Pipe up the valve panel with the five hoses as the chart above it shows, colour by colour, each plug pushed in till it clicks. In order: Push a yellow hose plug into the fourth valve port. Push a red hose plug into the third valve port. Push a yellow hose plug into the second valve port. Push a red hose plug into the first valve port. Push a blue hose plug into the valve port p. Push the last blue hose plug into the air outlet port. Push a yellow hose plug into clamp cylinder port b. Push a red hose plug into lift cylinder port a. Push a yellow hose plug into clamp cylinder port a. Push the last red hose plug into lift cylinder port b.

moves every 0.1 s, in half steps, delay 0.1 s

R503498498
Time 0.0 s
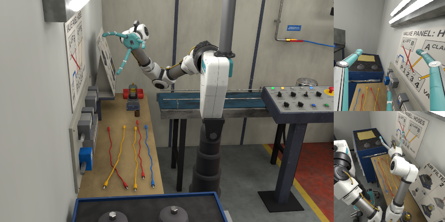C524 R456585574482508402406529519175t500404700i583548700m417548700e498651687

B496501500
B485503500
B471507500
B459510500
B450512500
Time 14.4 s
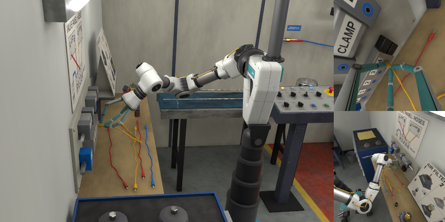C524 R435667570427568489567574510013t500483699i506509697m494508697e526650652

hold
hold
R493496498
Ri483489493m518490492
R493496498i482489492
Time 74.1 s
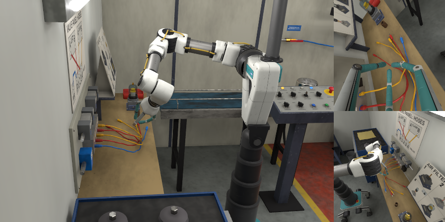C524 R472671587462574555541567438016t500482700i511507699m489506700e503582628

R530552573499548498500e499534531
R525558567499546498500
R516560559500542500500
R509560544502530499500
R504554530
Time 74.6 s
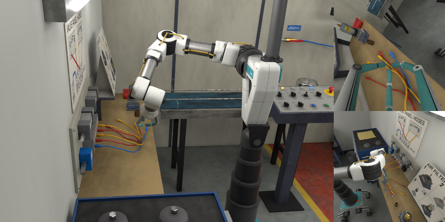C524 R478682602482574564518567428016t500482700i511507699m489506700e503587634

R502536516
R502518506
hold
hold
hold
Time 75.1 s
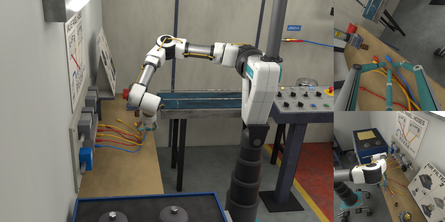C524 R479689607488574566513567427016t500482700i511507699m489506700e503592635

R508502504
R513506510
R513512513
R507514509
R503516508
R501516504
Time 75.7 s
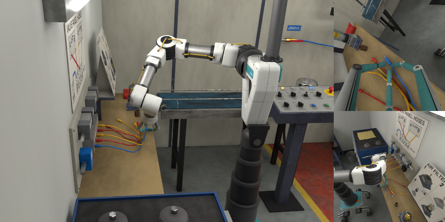C524 R480691609487574566513567427016t500482700i511507699m489506700e504593637

hold
hold
R502500499498498501500
Rm499501500
Ri500501501m499503500
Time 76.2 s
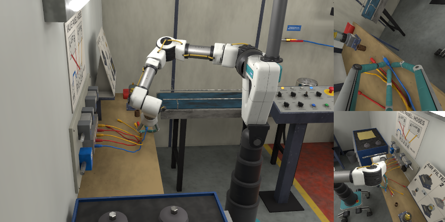C524 R480694609487574566513567427016t500482700i511506699m489506700e504595637

R502498499500500500500i500502502
Ri480490493m520491492
R502500499i479490492m521490491
Ri482491492
hold
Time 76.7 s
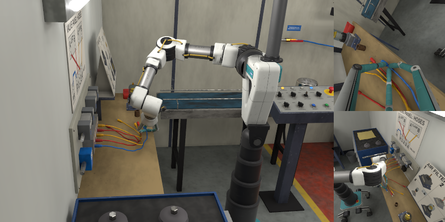C524 R480694609487574565514567427007t500482700i506500698m494501697e504595637

hold
hold
hold
Rt500501499
hold
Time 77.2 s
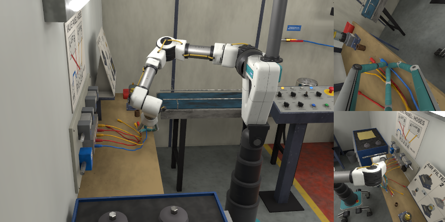C524 R480694609487574565514567427007t500482700i506499698m494499697e504595637

hold
hold
Rt500500501
Rt500499501
hold
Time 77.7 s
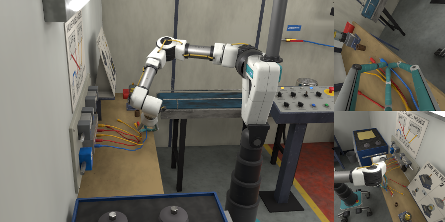C524 R480694609487574565514567427007t500483699i506499698m494499697e504595637

hold
R513478490500494500500
R524462481500486500500
R531452462500474500500
R536456449500464500500
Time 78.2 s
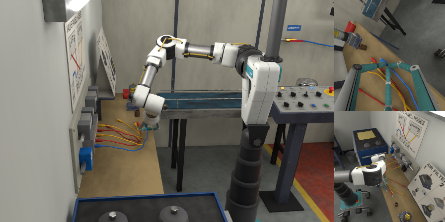C524 R482691608484575565517567427007t500482700i506499698m494499697e504593637

R533466436503458500500t500500499
R530476428503454500500
R526482423502454499500
R523486423500452500500e496478450
R521488423500454500500t500500501
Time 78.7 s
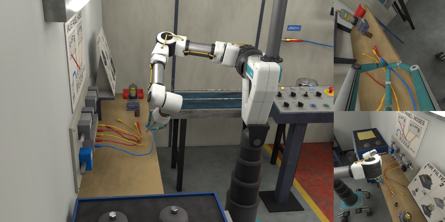C524 R486685594465574557538567436007t500482699i506499698m494499697e503587630

R518488420500452500500
R515484412500454500500
R512480402500452500500
R506476391500454500500t500501500
R501472385500452500500e506474439
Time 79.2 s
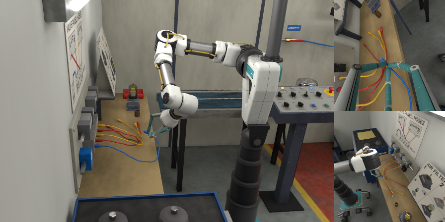C524 R488682575448574542557567453007t500482700i506499698m494499697e502583618

R498470382500454500500t500501499e509468440
R497468383500452500500e511468446
R494468383500452500500
R488468382500452500500
R482470384500456500500t500499501
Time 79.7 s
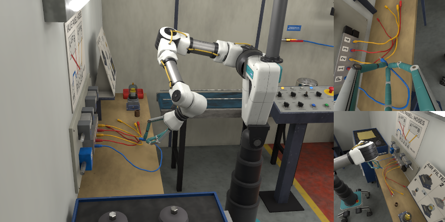C524 R486676550437574523570567475006t500483699i506499698m494499696e504578605

R474472383498458501500
R461474383498466501500t500499502
R452476385498472501500e509496460
R442476385498476501500t500501500
R436478387500478503500t500502499
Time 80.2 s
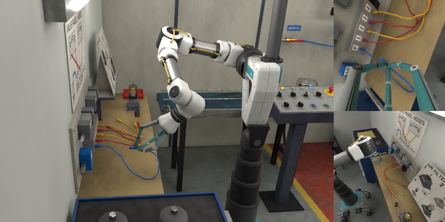C524 R478671525433574506574567493007t500481701i505499698m494499696e506576597

R434480394500480503500t500503497
R433484402500482503500t500502497
R433488418498482501500t500501497
R434494435497484502500t500499499
R437500458497488502500t500498502
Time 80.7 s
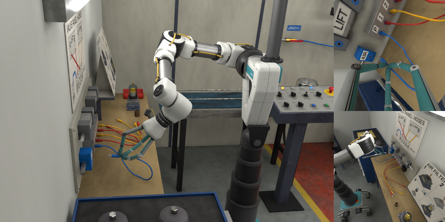C524 R464668504432574498574568503005t500484697i505499698m494498696e507578588

R446506477
R464504490500496503500
R482502496
R496500498t500501501
hold
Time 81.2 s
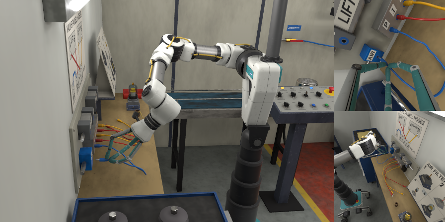C524 R455669500432573495573569506007t500482699i505499698m494498696e507582587

hold
Rt500501500
Rt500501499
hold
Rt500500498
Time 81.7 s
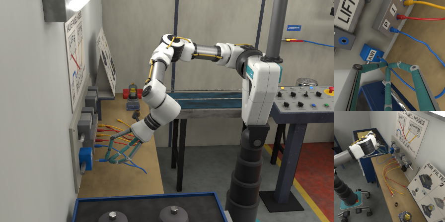C524 R454669500431573494572569506006t500483700i505499698m494499696e507582587

hold
Rt500499499
R500498500500498500500t500499501
R494500499500492500500
R490500497500490500500
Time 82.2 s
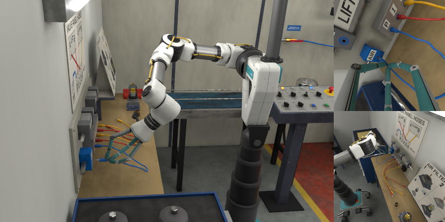C524 R454669500432573494572569506007t500482699i505499698m494498696e507582587

R486500498
R485498497t500501500
R482496496498498501500
R482496496t500501501
R482496496t500501501
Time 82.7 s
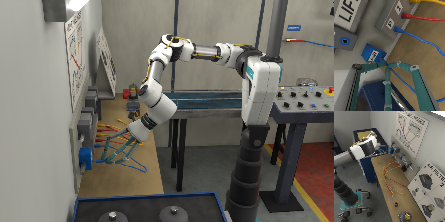C524 R451669499432573491572569509007t500482699i505499698m494499696e506583588

R482494496
R479494496501500502500
R479494499t500500499
hold
R487496500t500499499
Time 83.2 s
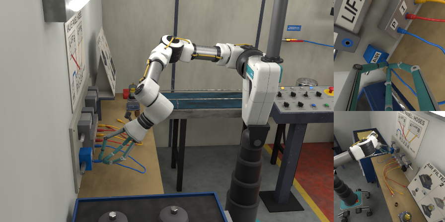C524 R448669498432573491572569510006t500483700i505502698m494501696e506583588

Rt500499500
R490498500
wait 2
R488498501
R484496502
R480494503
R477494503
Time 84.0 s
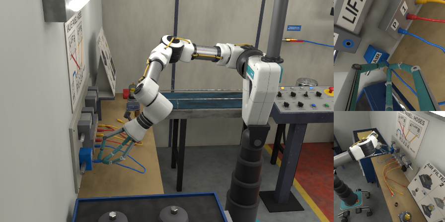C524 R448668498432573491572569510007t500482699i505503698m494503697e506583588

R474494503e500500500
R473494501e500500497
R470494501e502498499
R470494501
R467494500i484489493
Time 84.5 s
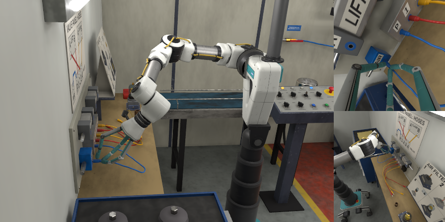C524 R446667499432573491572568510010t500482699i504506698m494506697e506583588

R469494499
R467494500i483489492
R464496500
R462496500
R459498499i483485493m516487493
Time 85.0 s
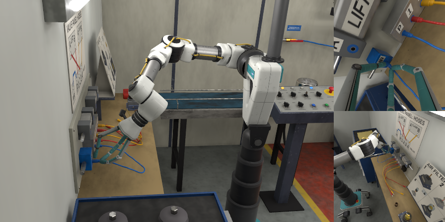C524 R444667498433573490573568510016t500482699i505512698m494511697e506583588

hold
R498502497500500500500
hold
hold
hold
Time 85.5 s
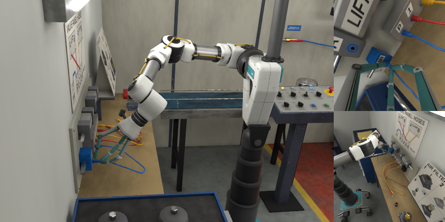C524 R445667498434575490574567511014t500482699i505510698m495509697e507584588

hold
hold
R494500499
R500502500
R500502500
Ri482489493
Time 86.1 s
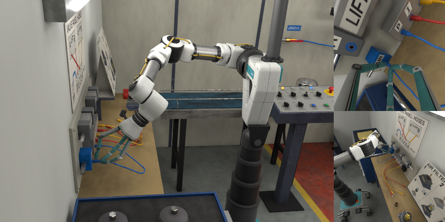C524 R445668498434574490574567511011t500482699i505508698m494506697e506584588

hold
hold
Ri504499501m497501502
Ri506500501m495502502
Ri506500501
Ri503499501m497501501
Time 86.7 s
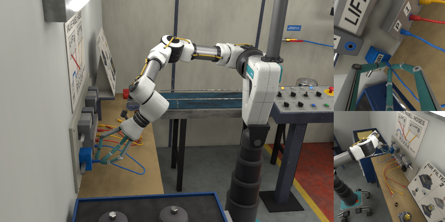C524 R445668498433574490573567510014t500482699i508508699m492506698e506583588

Ri502500501
hold
R504498499
Ri499500500
hold
hold
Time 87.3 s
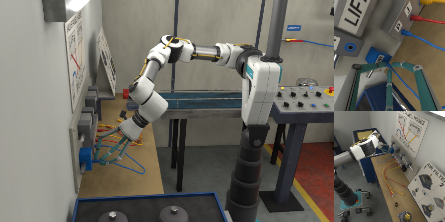C524 R445668498433574490573568510017t500482699i512507700m489507699e506583588

R517476502
R530458509500504500500
R538450539500510500500
R534460572501516502500
R521478604501522502500
R508496623501524502500e491472576
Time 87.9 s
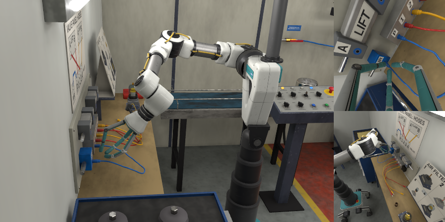C524 R450661504432573493573568507017t500482699i511507700m489507699e506578592

R503506633501526502500e492476577
R500510635501526502500
R498510634501526502500
R498510634503528500500
R498512634502528499500
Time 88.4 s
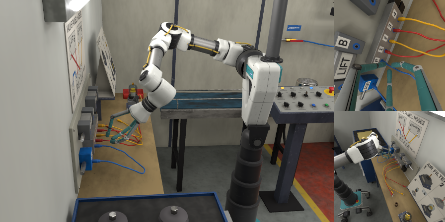C524 R450662531431572505572569494017t500482699i511507700m489507699e505572609

R498512634501526502500e502494580
R498512634501526502500e505494580
R497512632501526502500e508496581
R497512632501526502500e510500584
R497512632501526502500e512504580
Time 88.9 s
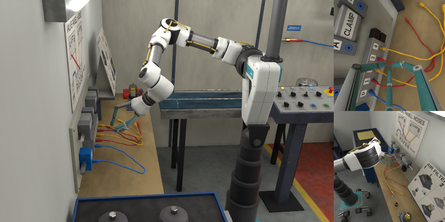C524 R450665560433572518569570481017t500482699i511507700m489507699e505571626

R498514634501528502500e515504580
R499516631501528502500e516506579
R500522630503526500500e518510578
R502528628503526500500e518516575
R505536629501526502500e520522574
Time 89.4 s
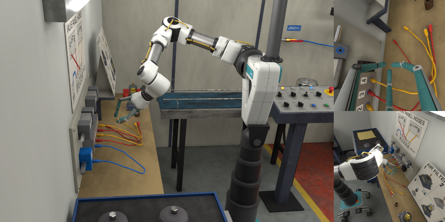C524 R449668589436571530564570469017t500482699i511507700m489507699e509572643

R505542626501526502500e520526571
R504546622501526502500e520526564
R502548613501524502500
R499550595501522502500
R497554577501518502500
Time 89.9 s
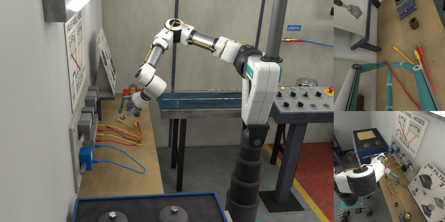C524 R450677616442570542557571458017t500482699i511507700m489507699e513576657

R491554553501512502500
R489552531
R491536515
R497518505500502500500
R500504500
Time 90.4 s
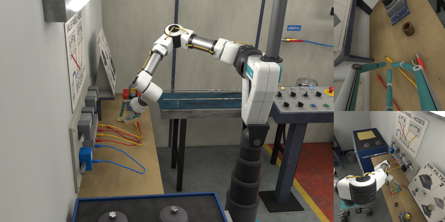C524 R448688628446570547553571454017t500482699i511507700m489507699e513584660

hold
hold
R503502508500496500500
R505508516500492500500
R505512519e512498521
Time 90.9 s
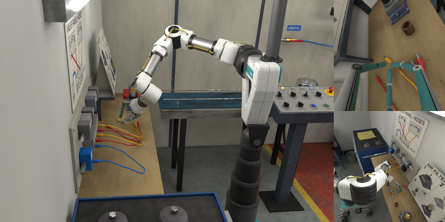C524 R448690628446570546553571454017t500482699i511507700m489507699e513584661

R503516513
R498516507
R497516502
hold
R502504499
